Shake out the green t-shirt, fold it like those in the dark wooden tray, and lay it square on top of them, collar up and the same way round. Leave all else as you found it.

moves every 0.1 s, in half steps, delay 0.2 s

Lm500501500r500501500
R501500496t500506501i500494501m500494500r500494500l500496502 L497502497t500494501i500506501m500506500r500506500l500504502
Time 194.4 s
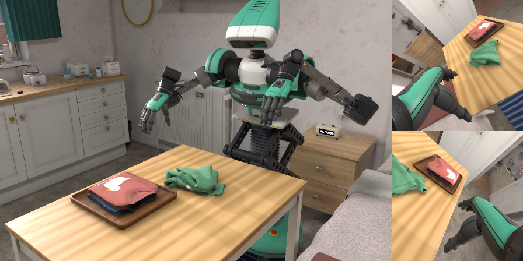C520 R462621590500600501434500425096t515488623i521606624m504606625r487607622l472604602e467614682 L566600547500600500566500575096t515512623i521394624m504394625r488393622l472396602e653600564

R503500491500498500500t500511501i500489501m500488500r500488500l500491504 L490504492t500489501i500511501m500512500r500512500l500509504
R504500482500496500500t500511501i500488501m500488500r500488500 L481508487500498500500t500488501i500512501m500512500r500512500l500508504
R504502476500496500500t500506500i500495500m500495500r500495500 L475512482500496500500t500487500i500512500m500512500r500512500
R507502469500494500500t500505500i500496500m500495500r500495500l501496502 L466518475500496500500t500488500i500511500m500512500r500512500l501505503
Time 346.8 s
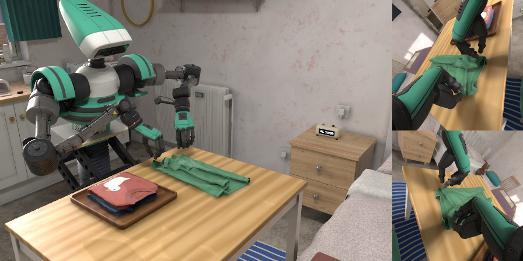C520 R458642568500600500600500495010t514534623i522560627m504559626r487560623l471562610e375618512 L484642589500600499492501600010t513467623i523444627m504441626r487440623l471438610e495589698

Ri498504499r500504499l501506499 Li499494498r500495499l501495499
Rt501499501m500504500r500503500 Lt501501500
Ri499500499 Ll500497500
Lt501500501i499499500
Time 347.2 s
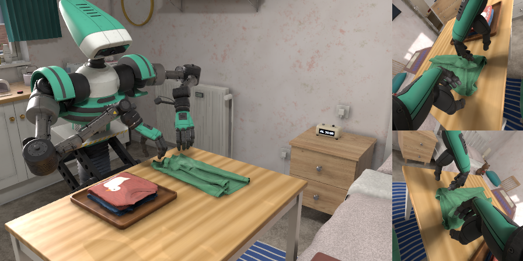C520 R458642568500600500600500495037t514520624i522573626m504572626r487573622l473574609e375618512 L484642589500600499492501600037t514480623i522428626m504427626r487427622l473426609e495589698

Lt501499501i499500500
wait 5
L500500500
R498504499 L498504499
R499510497 L498510499
R499516497 L498516499
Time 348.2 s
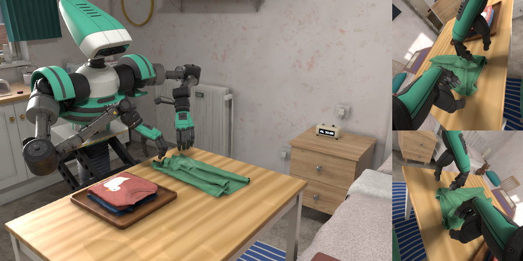C520 R458642568500600500600500495038t515520625i521573625m504573625r487573622l473576609e375618512 L484642589500600499492501600037t515479624i521426626m504427626r487426621l472424609e495589698

R499520497 L498520499
R499524497 L498524499
R498524499 L498524499
R498522499 L498524499
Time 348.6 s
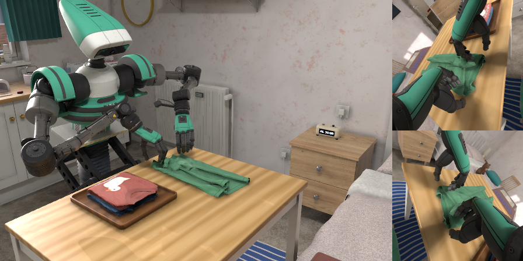C520 R458645567500600500600500495038t515520625i521573625m504573625r487573622l473576609e373619512 L484646589500600500493500600037t515479624i521426626m504427626r487426621l472424609e495590698

R500522500 L500522500
R500520500 L500518500
R500514500 L500512500
R500506500 L500508500
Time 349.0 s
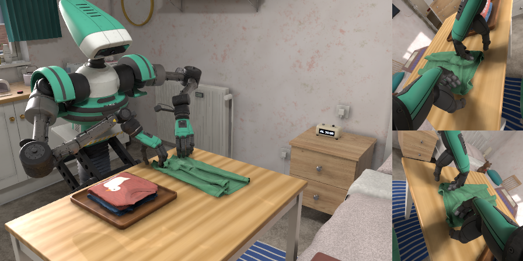C520 R458650567500600500600500495038t515520625i521573625m504573625r487573622l473576609e371621513 L484650589500600500493500600037t515479624i521427626m504427626r487426621l472424609e495592697

hold
L500502500
hold
Rt500505499i500498500m500498500r500497500l500497500 Lt500497500i500504500m500503500r500503500l500503500
Rt500507499i500496500m500496500r500495500l500495500 Lt500495500i500506500m500505500r500505500l500505500
Ri500496500r500495500 Lt500495500i500506500
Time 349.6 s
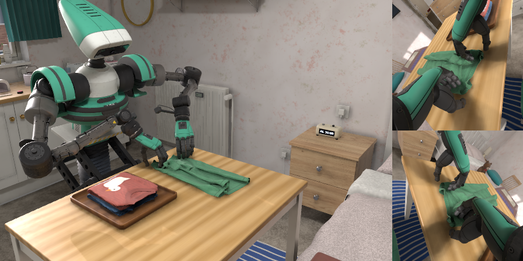C520 R458651567500600500600500495037t515520625i521573625m504573625r487573622l473576609e370621513 L484652589500600499493501600037t515479624i521427626m504427625r487426621l472424609e495592697

Rt500504500i500495500m500496500r500495500l500495500 Lt500495500i500506500m500505500r500505500l500505500
Ri500495500m500496500r500495500l500495500 Lt500496500i500507500m500505500r500505500l500505500
R498502499t500502500i500495500m500496500r500495500l500495500 Lt500496500i500507499m500505500r500505500l500505500
Rt500503500i500494500m500496500r500494500l500495500 Lt500496500i500508499m500505500r500505500l500505500
